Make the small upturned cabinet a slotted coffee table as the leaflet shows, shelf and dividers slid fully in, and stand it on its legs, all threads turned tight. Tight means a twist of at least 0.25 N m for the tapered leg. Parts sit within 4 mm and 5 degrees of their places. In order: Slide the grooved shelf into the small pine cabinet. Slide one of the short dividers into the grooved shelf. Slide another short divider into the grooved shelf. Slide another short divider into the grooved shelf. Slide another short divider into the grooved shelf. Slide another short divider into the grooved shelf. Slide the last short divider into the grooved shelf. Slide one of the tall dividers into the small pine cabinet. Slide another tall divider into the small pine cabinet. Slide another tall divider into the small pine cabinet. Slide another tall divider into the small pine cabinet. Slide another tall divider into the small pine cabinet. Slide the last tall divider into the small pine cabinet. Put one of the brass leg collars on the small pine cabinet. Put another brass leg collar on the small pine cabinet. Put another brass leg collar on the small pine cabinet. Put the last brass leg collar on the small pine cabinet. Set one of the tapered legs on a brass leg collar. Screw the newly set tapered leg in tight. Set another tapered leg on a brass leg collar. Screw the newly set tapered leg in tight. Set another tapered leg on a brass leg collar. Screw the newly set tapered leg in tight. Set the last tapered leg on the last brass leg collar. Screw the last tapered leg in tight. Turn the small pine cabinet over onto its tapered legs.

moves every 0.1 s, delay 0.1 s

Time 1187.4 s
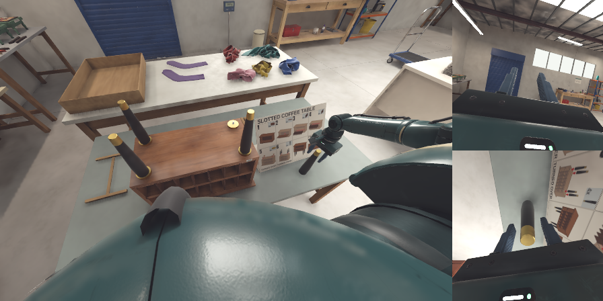C552 R609650358500600501450499586052e617554295 L403488331482454587598500520042e368541229 E483552

R500500500500500500460
R500500500500500500460
hold
hold
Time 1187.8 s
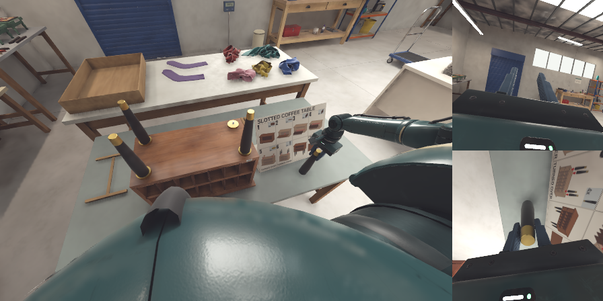C552 R609650358500600501450499586027e617554295 L403488331482454587598500520042e368541229 E483552

hold
hold
R500488500
R499476501
R492468502
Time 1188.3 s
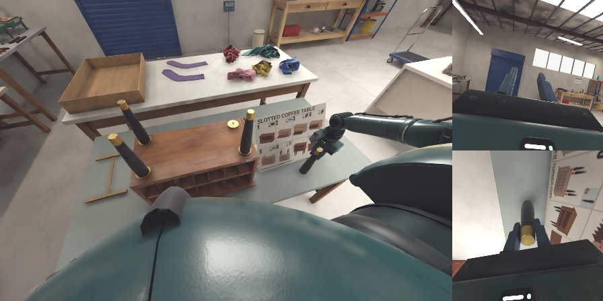C552 R609645358500600501450499586027e618551294 L403488331482454587598500520042e368541229 E483552

R484464503
R474463505
R465464506
R461464507
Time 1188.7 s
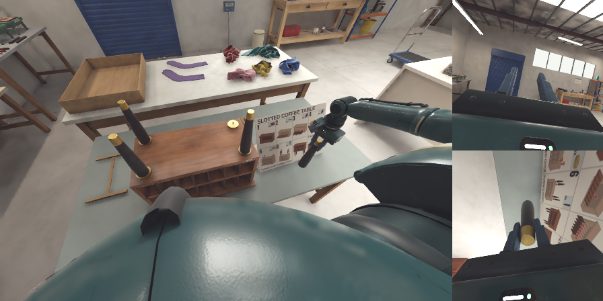C552 R598629360500600501450499586027e620547293 L403488331482454587598500520042e368541229 E483552

R460464507
R460464507
R460464507
R460465507e488496517
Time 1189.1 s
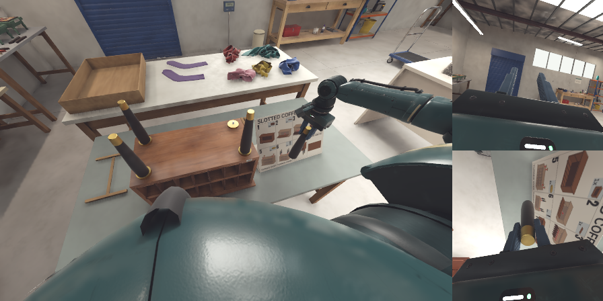C552 R581614362500600501450499586027e617546298 L403488331482454587598500520042e368541229 E483552

R459466507e485495520
R458468507
R457469507
R456470507
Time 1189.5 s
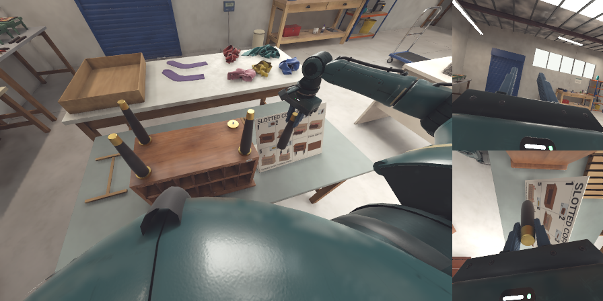C552 R562599366500600501450499586027e609544307 L403488331482454587598500520042e368541229 E483552

R455472508500500500500
R453474509
R453476508
R453477508
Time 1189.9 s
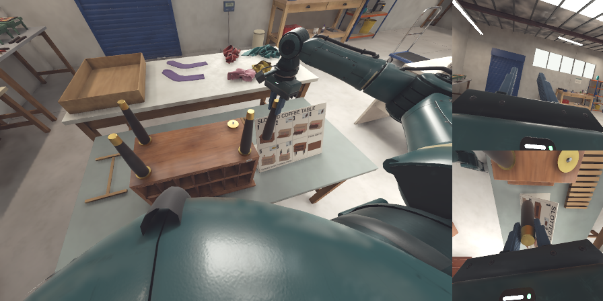C552 R542588369500600500450500586027e596543318 L403488331482454587598500520042e368541229 E483552

R452478508500500500500e462489521
R453479508
R457480507
R467485505
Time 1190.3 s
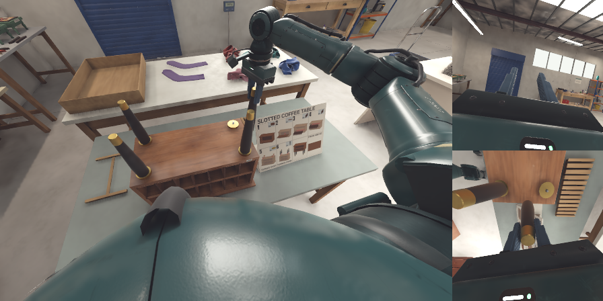C552 R522579372500600500450500586027e579539326 L403488331482454587598500520042e369541229 E483552

R479490504
R490495502
R496498501
R499499500
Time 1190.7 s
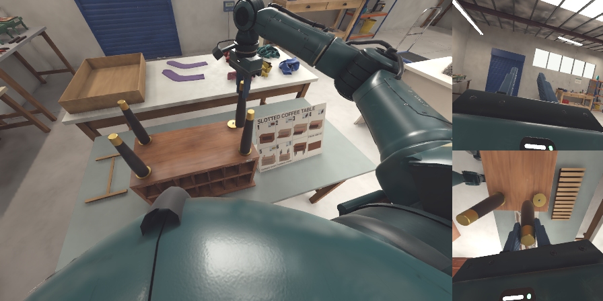C552 R516576374500600500450500586027e573537328 L403488331482454587598500520042e368541229 E483552

hold
hold
R495501508
R490502516
R487502520
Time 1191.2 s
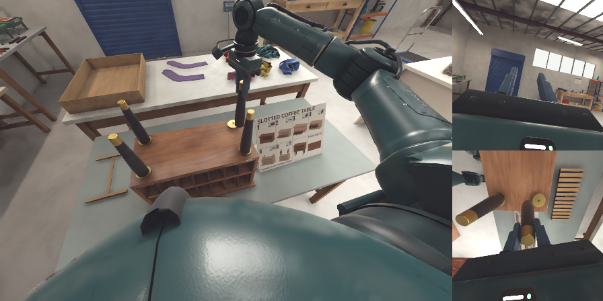C552 R514577376500600500450500586027e568537329 L403488331482454587598500520042e368541229 E483552

R487502520
R491503514
R495505508
R498505504
